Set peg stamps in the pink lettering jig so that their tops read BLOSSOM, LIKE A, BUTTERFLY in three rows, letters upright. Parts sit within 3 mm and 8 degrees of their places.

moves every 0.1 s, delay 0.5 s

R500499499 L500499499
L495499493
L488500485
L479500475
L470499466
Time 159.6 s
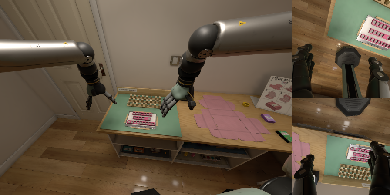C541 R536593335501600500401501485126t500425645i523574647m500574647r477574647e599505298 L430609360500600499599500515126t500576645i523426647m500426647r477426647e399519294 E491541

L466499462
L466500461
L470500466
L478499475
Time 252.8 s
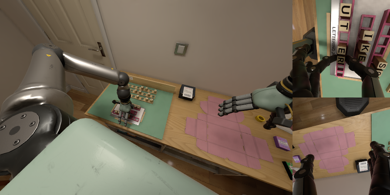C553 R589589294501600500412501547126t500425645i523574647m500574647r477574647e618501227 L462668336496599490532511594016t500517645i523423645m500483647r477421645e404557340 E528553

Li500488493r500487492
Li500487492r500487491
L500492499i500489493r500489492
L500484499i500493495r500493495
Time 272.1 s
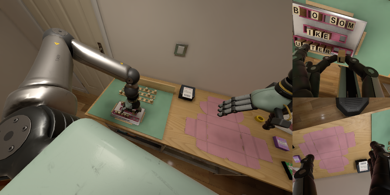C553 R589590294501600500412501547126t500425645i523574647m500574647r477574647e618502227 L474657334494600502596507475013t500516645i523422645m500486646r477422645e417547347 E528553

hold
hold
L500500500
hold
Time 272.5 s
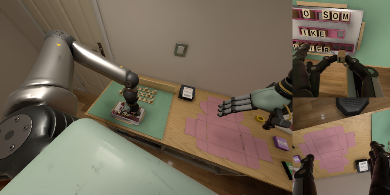C553 R589590294500600500412501547126t500425645i523574647m500574647r477574647e618502227 L474658332494600502594507466013t500516645i523422645m500486646r477422645e418548347 E528553

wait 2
L501509498
L501518498499500501500e505516503
L500522499e503522502
L500520499t500494498m500510497
L500514499t500498499m500503499
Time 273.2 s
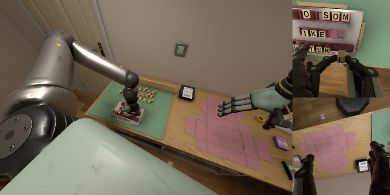C553 R589590294500600500412501547126t500425645i523574647m500574647r477574647e618502227 L474658332494600502594507466013t500516645i523422645m500486646r477422645e417548347 E528553

L500507499t500501500m500499500
L500503498
Lt500501500
Lt500501500m500500499
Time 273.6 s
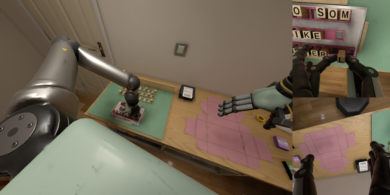C553 R589589293500600499412501547126t500425645i523574647m500574647r477574647e618501226 L474666332493600501594507466013t500516645i523422645m500485646r477422645e419554348 E528553

Lt500504500i500497499m500497500r500497499
Lt500505500m500496500
Lt500503500i500495498m500497500r500495498
L499498499i500488493r500488493
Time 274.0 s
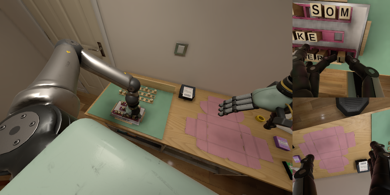C553 R589589293500600500412501547126t500425645i523574647m500574647r477574647e618501227 L474668332493600501594507466016t500517645i523422645m500484647r477422645e420556348 E528553

L499491499i500484490r500486492
L500484501i500484490r500487491
L501482508i500489492r500489492
L502485517i500494495r500492494
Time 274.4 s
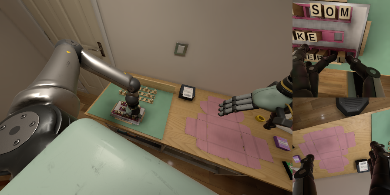C553 R589589294500600500412501547126t500425645i523574647m500574647r477574647e618501227 L474668332493600501594507466023t500522645i523419643m500480647r477418644e420556348 E528553

L503490530i500497497
L503493541r500498498
L504495548501500500500i500498499r500498498e504493501
L504497551e510495503
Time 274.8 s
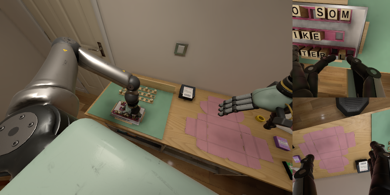C553 R589589293500600500412501547126t500425645i523574647m500574647r477574647e618501227 L474664333493600501594507466024t500522645i523402633m500480646r477405635e419554347 E528553

L505498553501500501500e514498505
L504500551e519499506
L504503546
L503504539
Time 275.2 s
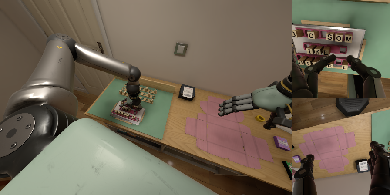C553 R589589294500600500412501547126t500425645i523574647m500574647r477574647e618501227 L475660348493600501594507466024t500522645i523398630m500480646r477400631e417551347 E528553

L502505528502500500500
L501507518
L501509508
L500508501
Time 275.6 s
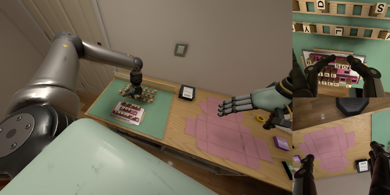C553 R589590293501600500412501547126t500425645i523574647m500574647r477574647e618502227 L477661371492600502594508466024t500522645i523397629m500480646r477399631e422550348 E528553

L500504498
hold
hold
hold
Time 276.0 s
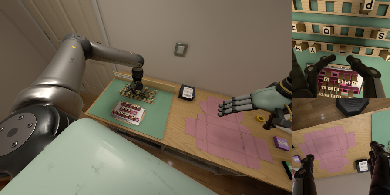C553 R589589293500600500412501547126t500425645i523574647m500574647r477574647e618502226 L478664382492600503594509466024t500522645i523397629m500480646r477399631e428552350 E528553

L499506499
L500512499t500498500m500501500r500498498
L500511499t500494500m500505500
L500507500
Lt500494500m500505500
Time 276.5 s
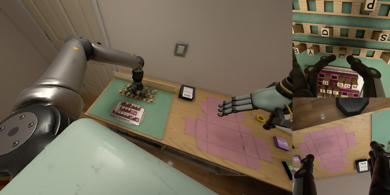C553 R589589293500600500412501547126t500425645i523574647m500574647r477574647e618502226 L478666382492600503594509466024t500522645i523397629m500480646r477399631e429553350 E528553

Lt500497500m500505500
Lt500497499i500501501m500504499
Lt500494497i500503503m500509496r500500499
L500498499t500491496i500506505m500513494r500504503
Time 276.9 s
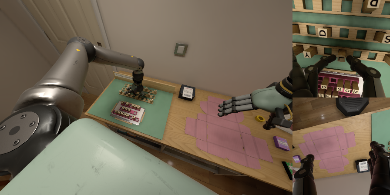C553 R589589293500600500412501547126t500425645i523574647m500574647r477574647e618502226 L478670382492600503594509466018t500519645i523397629m500482646r477400632e431556350 E528553

L500493499i500507506r500506505
L500485499t500491497i500507505m500513495r500505504
L500476498i500506505r500503502
L499471498500499500500i500507505r500503502
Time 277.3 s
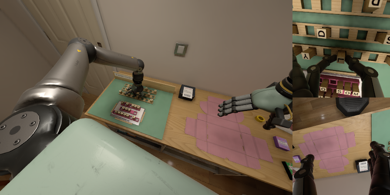C553 R589589293500600500412501547126t500425645i523574647m500574647r477574647e618502227 L478671382492600503594509466015t500517646i523397629m500484647r477400632e431556351 E528553

L494476494500492500500i500507504
L488484489500484500500i500505503r500503502
L480490482500473500500i500504503
L474493476500463499500i500505503e472500491
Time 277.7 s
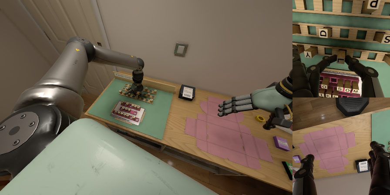C553 R589590293500600500412501547126t500425645i523574647m500574647r477574647e618502226 L478667382492600503594509467013t500516645i523406636m500485646r477408638e429553350 E528553

L469495472500457499500i500503502e467500488
L467496469500453499500i500499499
L466498469499452499500i500499499
L466500469499452499500
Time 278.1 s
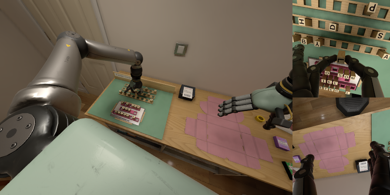C553 R589590293500600500412501547126t500425645i523574647m500574647r477574647e618502227 L475658380491600503597509478013t500516645i523413641m500485646r477411640e424550349 E528553

L470501472500457500500i500502501
L475502476500463500500i500503502
L482504483500473500500
L488506488500482500500
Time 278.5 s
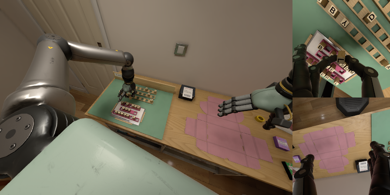C553 R589590293500600500412501547126t500425645i523574647m500574647r477574647e618502227 L461656367493600497587507548013t500516645i523415642m500485646r477413641e404552340 E528553

L495503494500491500500i500500499
L499500498
Li500500499
Li500504502
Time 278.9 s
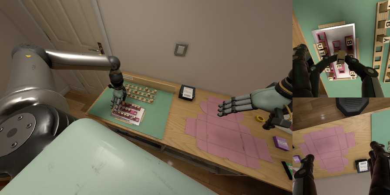C553 R589590294500600500412501547126t500425645i523574647m500574647r477574647e619502227 L450657357496600494549507587013t500516645i523417643m500485646r477413641e393554333 E528553

L500501499
L500509499499500501500
L500518500498500501500
L501521500
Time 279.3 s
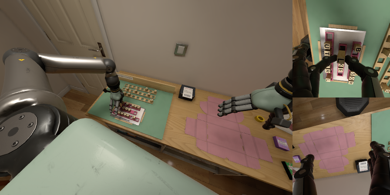C553 R590590294500600500412501547126t500425645i523574647m500574647r477574647e619502227 L447658354498600494533507594013t500516645i523418643m500485646r477413641e389556330 E528553

L500520499t500493498m500510497
L500514499t500498499m500503499e506502505
L500507499t500501500m500499500
L500502499
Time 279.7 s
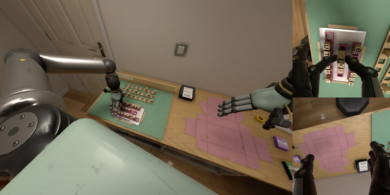C553 R589590294501600500412501547126t500425645i523574647m500574647r477574647e619502227 L446661354497600492533508594013t500516645i523422645m500485646r477413641e391557332 E528553

L500500498t500501500
Lt500501500m500499500
Lt500503500m500497500
Lt500504500m500496500
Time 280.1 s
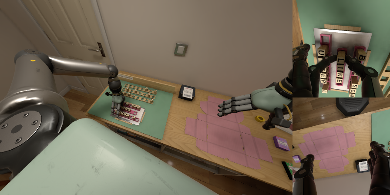C553 R589590293501600500412501547126t500425645i523574647m500574647r477574647e619502227 L446669354497600491533509594014t500516645i523422645m500484647r477413641e393558333 E528553

Lt500503500m500498500
Li500498499r500499499
Lm500501500
L500492499
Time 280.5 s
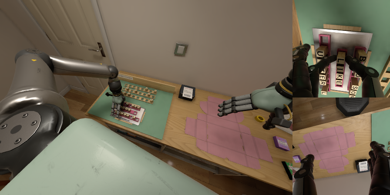C553 R589590294500600500412501547126t500425645i523574647m500574647r477574647e619502227 L446670354497600492533509594017t500518645i523422645m500483647r477413641e393558333 E528553

L500484500
L501482506i500489494r500493495
L502484515i500485491m500499500r500490493
L502488527i500485491r500489492
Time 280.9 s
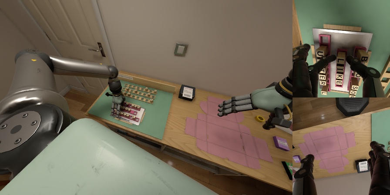C553 R589590294501600500412501547126t500425645i523574647m500574647r477574647e619502227 L446670354497600492533509594023t500521645i523422645m500480647r477413641e393558333 E528553

L502492538i500487491r500492494
L503495547i500491493
L503498551r500497497e531495521
L503500548i500497497
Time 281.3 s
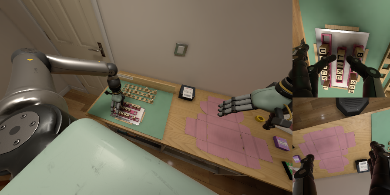C553 R589590294501600500412501547126t500425645i523574647m500574647r477574647e619502227 L447664357497600492533509594022t500521645i523415642m500481647r477408638e392556333 E528553

L502501542r500497497
L501504531
L501506520i500497497r500496496
L500508509
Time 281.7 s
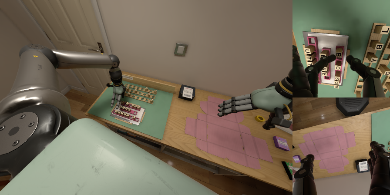C553 R590590294501600500412501547126t500425645i523574647m500574647r477574647e619502227 L447661372497600491533509594023t500521645i523401632m500480647r477400631e398555337 E528553

L500508502
L500505499
hold
hold
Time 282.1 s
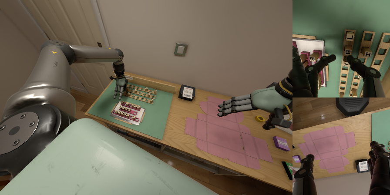C553 R589590293501600500412501547126t500425645i523574647m500574647r477574647e618502226 L448663391497600491533510594023t500521645i523400632m500480647r477400632e413556345 E528553

hold
hold
hold
L501499498
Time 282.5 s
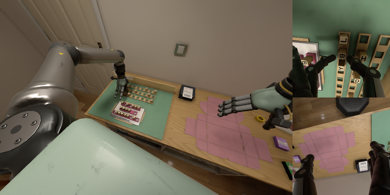C553 R589590293501600500412501547126t500425645i523574647m500574647r477574647e619502226 L448666393497600491534509594023t500521645i523400632m500480647r477400631e414557345 E528553

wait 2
L500505499
L500511499500501500500t500497500i500497497m500502500r500497498
L500510499t500494500m500505500
L500507499m500505500
Lt500494500i500497497m500505500
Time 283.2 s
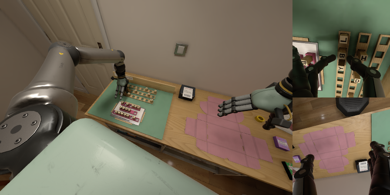C553 R589590293501600500412501547126t500425645i523574647m500574647r477574647e618502227 L448666393497600492533509594023t500521645i523400632m500480647r477400631e414557345 E528553

Lt500498499m500501499
Lt500496498i500498498m500506497r500501501
Lt500493497i500501500m500512495r500506505
L500498499t500492497i500504503m500514495
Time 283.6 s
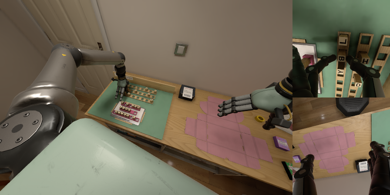C553 R589590293501600500412501547126t500425645i523574647m500574647r477574647e618502226 L448670393497600491534509593017t500518645i523401632m500483647r477398630e416560346 E528553

L500492499t500492497i500505504r500506505
L501485498i500504503r500506505
L501476498r500507505
L500471497i500502501r500507505
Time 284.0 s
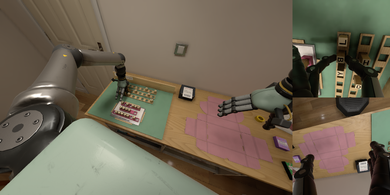C553 R589590293501600500412501547126t500425645i523574647m500574647r477574647e618502227 L448671393497600491534509594014t500516645i523402633m500484646r477398630e416560346 E528553

L497476491r500506504
L494484482i500502501r500506504
L491490470i500504503m500512496
L489492460i500505503
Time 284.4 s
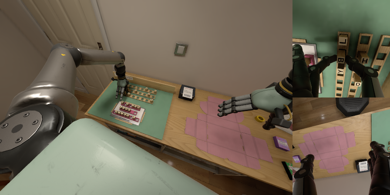C553 R589590293500600500412501547126t500425645i523574647m500574647r477574647e618502226 L448667393497600492534509593013t500516645i523409639m500485646r477406636e414557345 E528553

L486494453i500503502r500501500e465497479
L485495450501500500500i500500499e465499475
L485498448i500500499r500501500e466503474
L485500449i500501500r500503501
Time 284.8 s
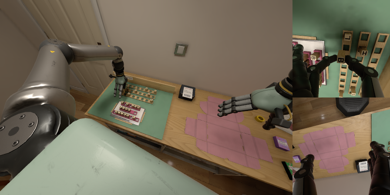C553 R589590293500600499412501547126t500425645i523574647m500574647r477574647e618502226 L447658388497600492534509594013t500516645i523411640m500485646r477413641e405554341 E528553

L487501455i500505503r500504502
L489503461500499499500i500506503r500504502
L492504471r500504502
L495505481
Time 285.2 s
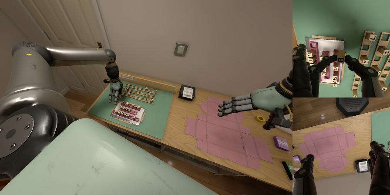C553 R589589293500600499412501547126t500425645i523574647m500574647r477574647e619501227 L441655367497600493534508594013t500516645i523415642m500485646r477416642e389553329 E528553

L498503491
L500501497
hold
hold
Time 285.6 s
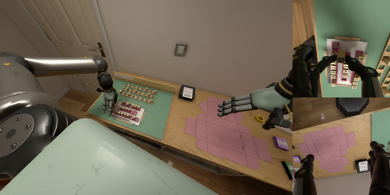C553 R590590294500600500412501547126t500425645i523574647m500574647r477574647e619502227 L435657350497600494533507594013t500516645i523420644m500485646r477420644e379557319 E528553

L500508499499500500500
L500518499498500500500
L500521499
L500519499t500494498i500501500m500509497
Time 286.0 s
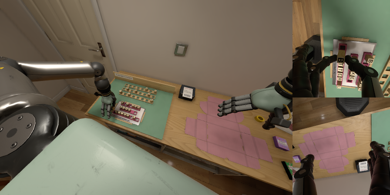C553 R590590294501600500412501547126t500425645i523574647m500574647r477574647e619502227 L434658346498600494533507594013t500516645i523421645m500485646r477422645e378557318 E528553

L501513500t500498499i500501500m500503499
L500508499t500501500i500499500m500499500
Li500499500
L500500498t500501500
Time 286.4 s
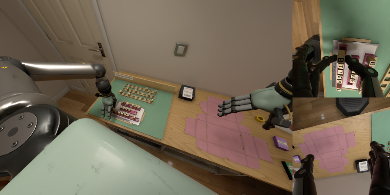C553 R590590294501600500412501547126t500425645i523574647m500574647r477574647e619502227 L434664346497600491533509594013t500516645i523421645m500485646r477422645e380558321 E528553

Lt500501500m500499500
Lt500503500m500497500
Lt500504500
Li500496498r500496498
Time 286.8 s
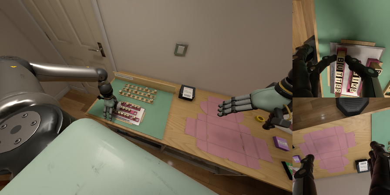C553 R589590294501600499412501547126t500425645i523574647m500574647r477574647e619502227 L434669346498600491533509594015t500517645i523422645m500484647r477422645e381559322 E528553

L500497499i500486492r500486492
L500490499i500482489r500483490
L501484500r500487491
L501483507i500489492r500489491
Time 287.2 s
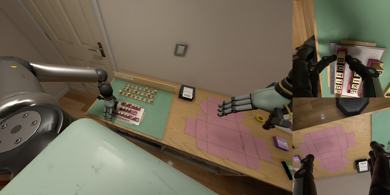C553 R590590294501600500412501547126t500425645i523574647m500574647r477574647e619502227 L434669346498600492533509594020t500519645i523421645m500481647r477422645e381559322 E528553

L502484517i500493494r500492493
L503488530r500495496
Re499500501 L504493541e521493522
L505496547500500501500r500499499e528493526
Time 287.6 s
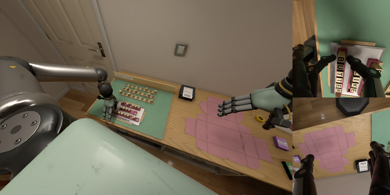C553 R590590294501600500412501547126t500425645i523574647m500574647r477574647e619502227 L434667346498600491533509594023t500521645i523407637m500480647r477408637e381558321 E528553

L505496551i500499499r500498499e530494527
L505498552e533497527
L505499552e535498527
L504502546e537499524
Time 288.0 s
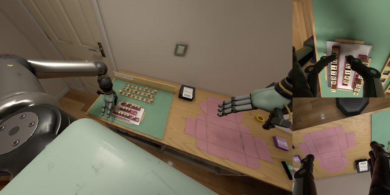C553 R590590294501600500412501547126t500425645i523574647m500574647r477574647e619502227 L435661357498600491533509594024t500521645i523399630m500480647r477399630e385556326 E528553

L503504539e534504520
L503505528e527506515
L502507517
L501508508
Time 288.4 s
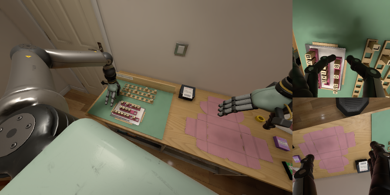C553 R589589294501600500412501547126t500425645i523574647m500574647r477574647e618501227 L437660376497600491533510594024t500521645i523398629m500480647r477397629e395554335 E528553

L500508501
L499504499
hold
hold
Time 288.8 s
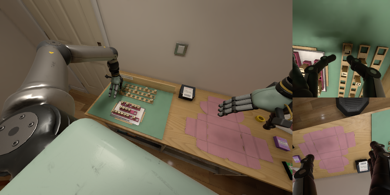C553 R589589293501600500412501547126t500425645i523574647m500574647r477574647e618501226 L438663395497600491533510594024t500522645i523398629m500480647r477397629e410556344 E528553

hold
L501505499
L501511499t500497500m500502500
L501511499t500494500m500505500
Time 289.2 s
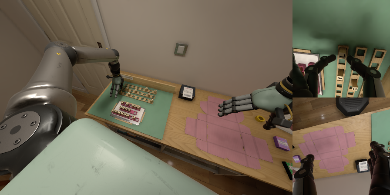C553 R589589293501600500412501547126t500425645i523574647m500574647r477574647e618501226 L438666396497600491533509594024t500522645i523398629m500480647r477397629e412557344 E528553

L500507499m500505500
Lt500494500m500505500
Lt500499500m500501500
Lt500496498i500501501m500506497r500501501
Lt500493497i500504504m500511495r500504503
